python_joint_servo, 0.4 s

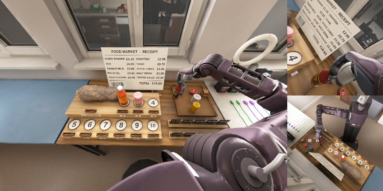R joints 109 105 -105 123 69 -64 33, 377 -419 256, 0 -1 -100, 98 -17 0, 20, tips 12 23 104, 20 55 106, 5 57 105, -9 35 47, -18 35 43. Torso joints 722. Base. Head -28 51. Camera 117 -40 638, 56 -29 -77, -47 -88 0
arm.servo_j([1.905, 1.825, -1.829, 2.148, 1.197, -1.111, 0.568])
arm.gripper.move(0.020)
arm.move_thumb(0.012, 0.023, 0.104)
arm.move_index(0.020, 0.055, 0.106)
arm.move_middle(0.005, 0.057, 0.105)
arm.move_ring(-0.009, 0.035, 0.047)
arm.move_little(-0.018, 0.035, 0.043)
torso.move(0.722)
base.move(0.000, 0.000, 0.000)
head.move(-0.486, 0.882)

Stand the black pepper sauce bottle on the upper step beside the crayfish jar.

arm.servo_j([1.841, 1.589, -1.838, 2.242, 1.178, -1.046, 0.686])
arm.gripper.move(0.005)
arm.move_thumb(0.014, 0.045, 0.097)
arm.move_index(0.019, 0.043, 0.102)
arm.move_middle(0.005, 0.046, 0.101)
arm.move_ring(-0.009, 0.036, 0.047)
head.move(-0.485, 0.882)
